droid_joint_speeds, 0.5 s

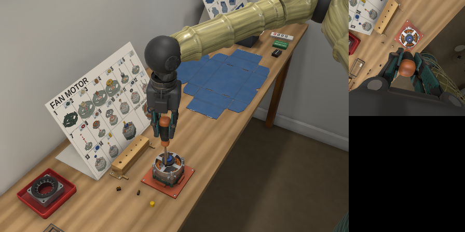R joints 108 58 74 120 -82 -85 -51, 629 -249 264, 0 0 -100, -93 -36 0, 27. Torso joints 698. Camera 277 323 921, 36 -64 -68, -87 -50 0

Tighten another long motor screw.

[-0.04, 0.04, 0.06, 0.08, -0.02, -0.04, -1.81, 1.00, 0.001]
